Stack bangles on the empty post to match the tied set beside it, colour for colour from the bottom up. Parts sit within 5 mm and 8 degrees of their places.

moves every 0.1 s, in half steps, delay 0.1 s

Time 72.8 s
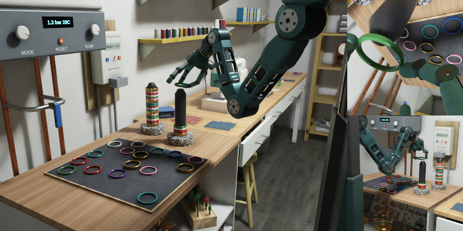C517 R512566564450587500513508401087t500430653i501500645m427542653e563574517

hold
R498502499
hold
R498502499501500498500
R492504498504500498500
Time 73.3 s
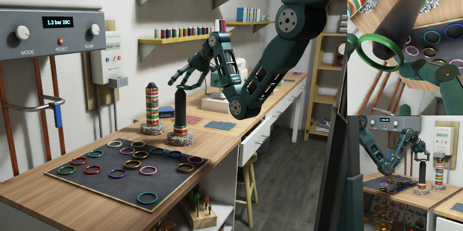C517 R513569566450587501511508401087t500430653i501500645m427542653e565575516

R483508497507500497500
R484518495
R490526497
R496530500501500498500
R498534499
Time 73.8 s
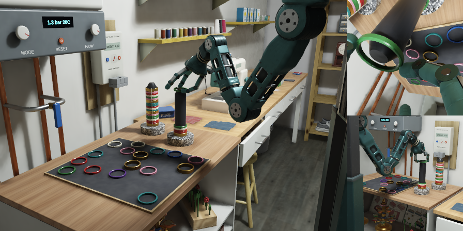C517 R511572565452588504511510401087t500430653i501500645m427542653e564576513

R500546500
R500560500
R500572500
R500580500
R500584500
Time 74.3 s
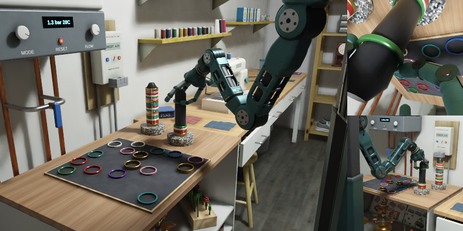C517 R510584565453588504512511401087t500430653i501500645m427542653e569581505

R501582498
R501572498
R500558500
R500540500
R500526500
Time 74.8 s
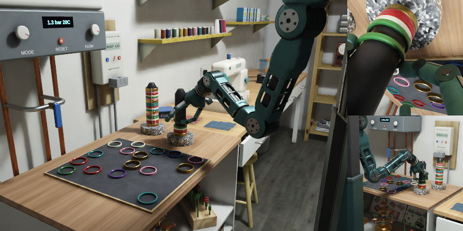C517 R510607565453588504512511401087t500430653i501500645m427542653e575585497

R500512500
hold
hold
hold
Rt500495500i499499501
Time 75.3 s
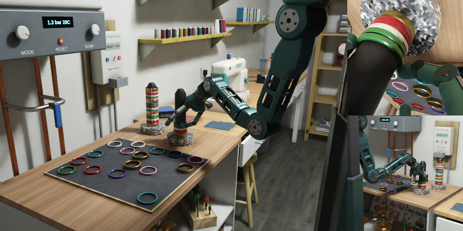C517 R510610565452588504511511401088t500429653i499499643m427542653e576585496

Rt500496501i498499502
Rt500496501i497498501
Rt500495500i499499502
Rt500493499i500500501
Rt500495499i502501500
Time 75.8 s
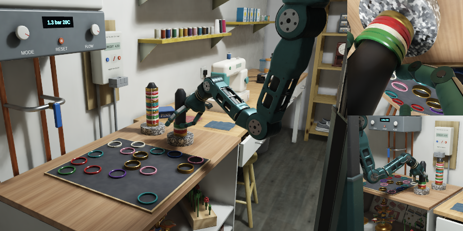C517 R510610565453588504511511401093t500424654i496498645m427542653e576585496

Rt500498499i504502499
Ri507504501
Ri507504500
Ri505503500
Ri499499499
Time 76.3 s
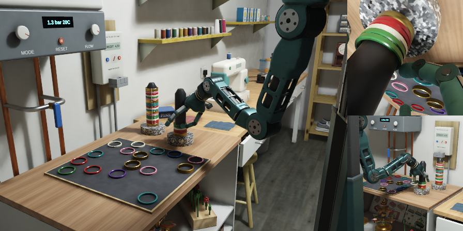C517 R510610565453588504511511401094t500419652i501501645m427542653e576585496

Ri496498500
R503500499i495497500
R516496500
R532492498
R543490486500504500500
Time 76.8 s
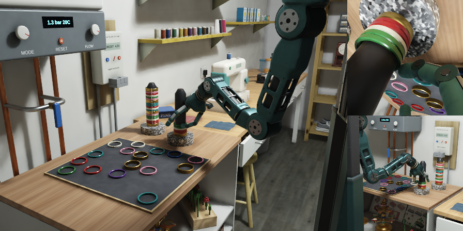C517 R512610565453588504511511401094t500419652i499499645m427542653e577585495

R546488467498506499500
R529490436499510497500
R505494410499512497500
R485500400498510496500
R474506400498508496500
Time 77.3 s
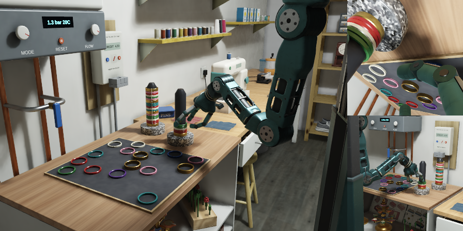C517 R520608555454588507506511401095t500419652i498499644m427542653e584588485

R466512405
R462516407
R459516410
R456518410499496502500
R453520411499494502500
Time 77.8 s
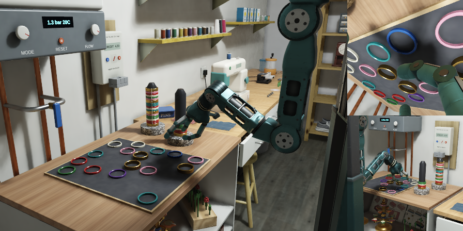C517 R512610529456589509501510401095t500419652i498499644m427542653e590588477

R451522410498492499500
R450520412498490499500
R452520413498488499500
R453522416497490501500
R454522421499492502500
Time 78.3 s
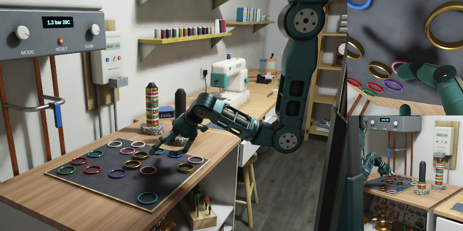C517 R498616503455589505508510401095t500419652i498499644m427542653e587588478

R463526441
R471528464
R483518485
R496506495
hold
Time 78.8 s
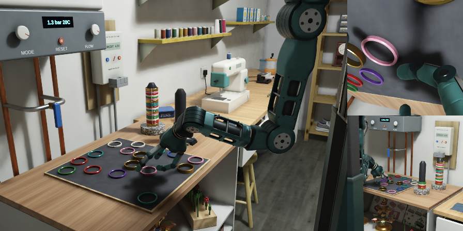C517 R489622489455589504511510401095t500419652i498499644m427542653e581588476

hold
R487500499
R472504497499498497500
R465516496
R467526497
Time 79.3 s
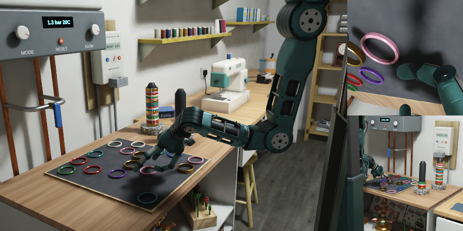C517 R486622489455589503512509401095t500419652i498499644m427542653e578587476

R479526497
R494522499
R500512500
R500504500
hold
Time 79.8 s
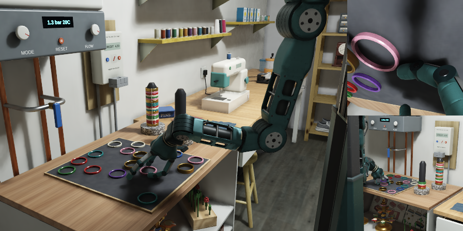C517 R482628488456590503512509401095t500419652i498499644m427542653e575587476

hold
Rt500512501
hold
Rt500513500
Rt500513499
Rt500514499i498499499
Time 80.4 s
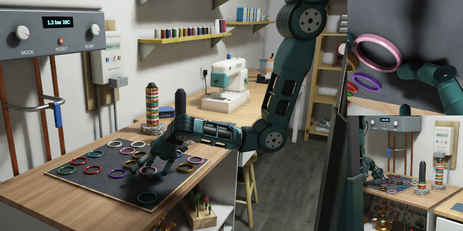C517 R482628488455590503512509401089t500427652i499499645m427542653e575587476

Rt500518499i497498498
Rt500521501i496498497
Rt500523502i495497496
Rt500518504i493496495
hold
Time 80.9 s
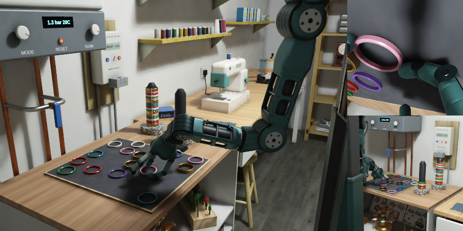C517 R481628488455589503512509401087t500429650i500500645m427542653e574587476

hold
hold
R500498500
R502490501
R501474503
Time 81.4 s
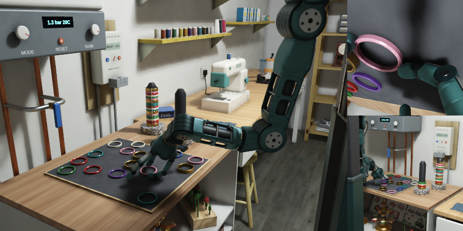C517 R482628488456590503512509401087t500429652i500500646m427542653e575587476

R502456508499500502500
R507438523500500504500
R515424542500500504500
R522422557499500506500
R524428568
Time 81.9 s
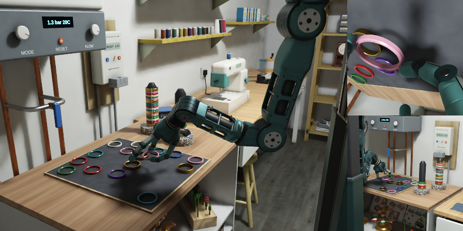C517 R484613495453588502512509401087t500429652i501500646m427542653e575587477

R527434575498500503500
R528436578
R528436578
R528436578
R531438577
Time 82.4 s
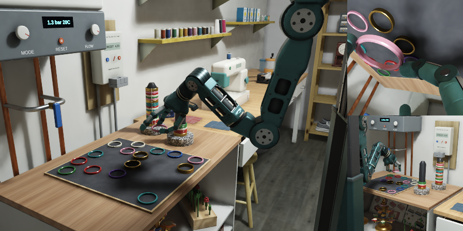C517 R491595515451587501512508401087t500429652i501500646m427542653e573586482

R531438577
R531436577
R531436577
R533438578
R534442579
